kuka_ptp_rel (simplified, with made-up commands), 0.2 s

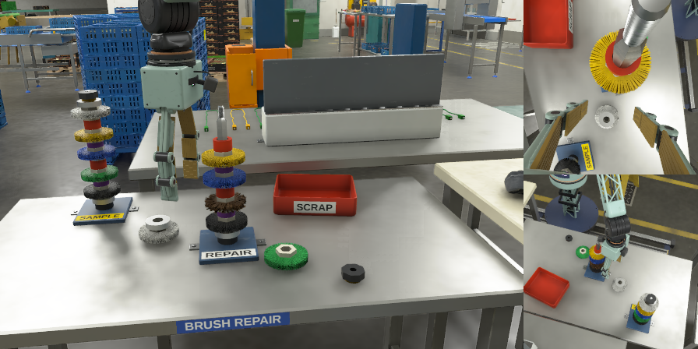R joints -34 56 77 0 46 143, 809 532 145, 1 1 -100, -95 33 -1, 112. Torso joints 160. Camera -149 468 505, 93 -10 -35, -12 -99 -2

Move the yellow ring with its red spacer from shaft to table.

PTP_REL {A1 0.89, A2 -3.59, A3 3.73, A4 -0.07, A5 -0.19, A6 -1.61}
